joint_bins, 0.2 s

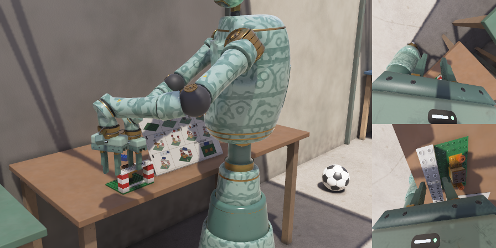R joints 52 -11 -75 45 75 -92 42, 439 67 99, -2 1 -100, 67 -74 -2, 42. L joints 54 49 -62 81 98 -101 -55, 486 355 201, 0 0 -100, 92 -40 0, 34. Torso joints 458. Base. Camera 290 1527 692, -4 -96 -28, -100 4 -1

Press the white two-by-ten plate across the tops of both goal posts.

128 132 129 138 130 121 134 97 128 128 128 128 128 128 128 79 128 128 128 128
